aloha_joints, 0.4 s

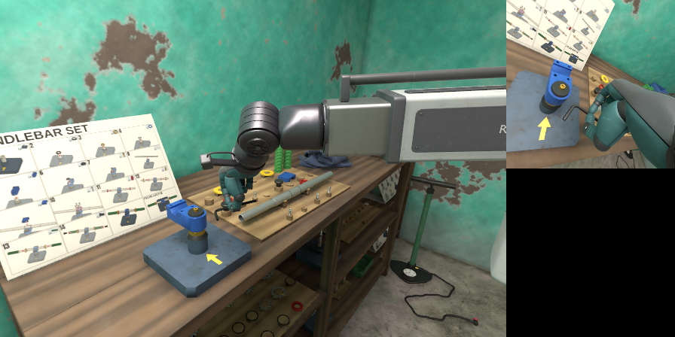R joints -49 85 67 -34 -69 70, 515 406 121, 0 1 -100, 98 -22 0, 0, tips 18 39 104, 20 52 102, 7 32 73, -8 29 66, -17 31 58. Torso joints 687. Base. Camera 16 683 433, 78 -52 -36, -55 -84 2
[-0.861, 1.489, 0.067, -0.596, -1.212, 1.217, 0.00, 0.018, 0.039, 0.104, 0.020, 0.052, 0.102, 0.007, 0.032, 0.073, -0.008, 0.029, 0.066, -0.017, 0.031, 0.058, 0.687, 0.000, 0.000, 0.000]

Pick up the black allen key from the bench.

[-0.837, 1.345, 0.064, -0.633, -1.094, 1.295, 0.00, 0.019, 0.045, 0.101, 0.021, 0.050, 0.101, 0.007, 0.032, 0.073, -0.008, 0.029, 0.065, -0.017, 0.031, 0.060, 0.687, 0.000, 0.000, 0.000]
